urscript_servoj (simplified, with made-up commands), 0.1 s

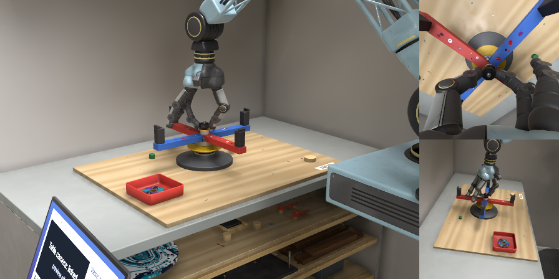R joints -10 34 0 97 0 49 -28, 740 129 136, 0 1 -100, 79 61 0, 24, tips 0 -25 175, 30 95 176, 0 22 178, -30 102 174. Torso joints 534. Camera -524 1038 559, 77 -57 -29, -59 -81 0
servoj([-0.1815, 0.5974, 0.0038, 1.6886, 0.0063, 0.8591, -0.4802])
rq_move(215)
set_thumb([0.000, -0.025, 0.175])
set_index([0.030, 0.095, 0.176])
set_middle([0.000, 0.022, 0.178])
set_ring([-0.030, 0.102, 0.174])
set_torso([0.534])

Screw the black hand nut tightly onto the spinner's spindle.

servoj([-0.2589, 0.5982, -0.1031, 1.6916, 0.0884, 0.8555, -0.0952])
rq_move(240)
set_thumb([0.000, -0.015, 0.172])
set_index([0.030, 0.094, 0.176])
set_middle([0.000, 0.005, 0.172])
set_ring([-0.030, 0.108, 0.170])
